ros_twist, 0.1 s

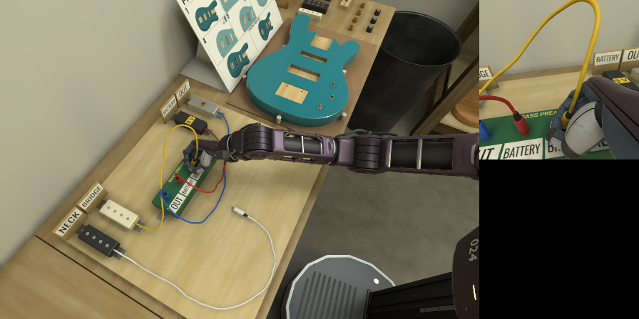R 655 -75 36, 37 61 -70, 86 -51 1, 0, tips 18 34 88, 16 42 90, 5 38 52, -9 36 47, -18 35 43. Base. Camera 414 195 656, 18 -48 -86, -93 -38 1

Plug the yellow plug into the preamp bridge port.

twist: {linear: {x: 0.000, y: 0.000, z: 0.000}, angular: {x: 0.00, y: 0.00, z: 0.00}}
gripper: {position: 0.000}
thumb: {thumb_x: 0.000, thumb_y: 0.000, thumb_z: 0.000}
index: {index_x: 0.000, index_y: 0.000, index_z: 0.000}
middle: {middle_x: 0.000, middle_y: 0.000, middle_z: 0.000}
ring: {ring_x: 0.000, ring_y: 0.000, ring_z: 0.000}
little: {little_x: 0.000, little_y: 0.000, little_z: 0.000}
cmd_vel: {linear: {x: 0.000, y: 0.000}, angular: {z: 0.00}}
